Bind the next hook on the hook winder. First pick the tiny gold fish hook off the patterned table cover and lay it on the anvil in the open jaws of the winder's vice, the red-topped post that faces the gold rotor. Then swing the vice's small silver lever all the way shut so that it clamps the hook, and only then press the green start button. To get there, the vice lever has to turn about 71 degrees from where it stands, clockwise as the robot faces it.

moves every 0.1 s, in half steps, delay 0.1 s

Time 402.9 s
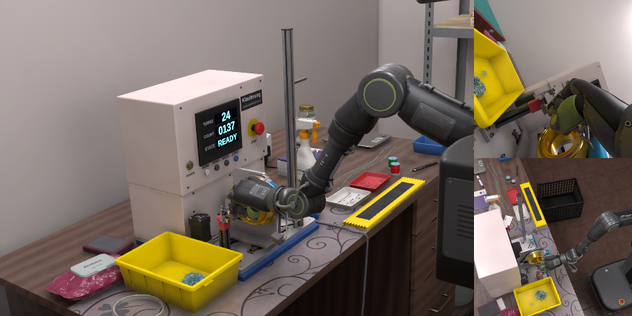C518 R493648600467570564425440527000t523546576i521552610m506550571r488547564l473544558e568568545

R498476496483502497500
R496478496474504497500
R498478496470504497500e536472522
R497476495465506498500e540474531
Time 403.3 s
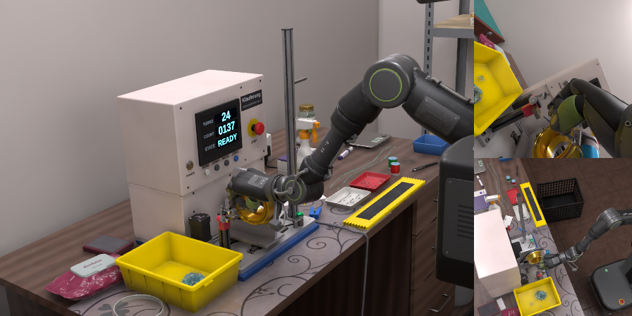C518 R492643599469576557425444534000t523546576i521553610m506550571r488547564l473544558e571563544

R498474496465506498500e540478529
R496476496467504497500e531484518
R496478496467504497500e522486509
R496478496469504496500e512486496
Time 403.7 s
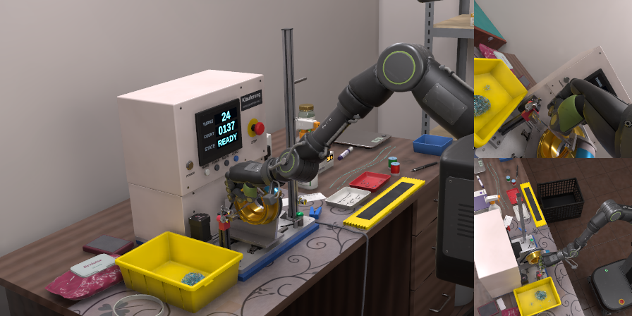C518 R492640598472587540425454548000t523546576i521553610m506550571r488547564l473544558e578558549

R498480496472504498500e501486484
R497486495481502498500e496492484
Re495496491
hold
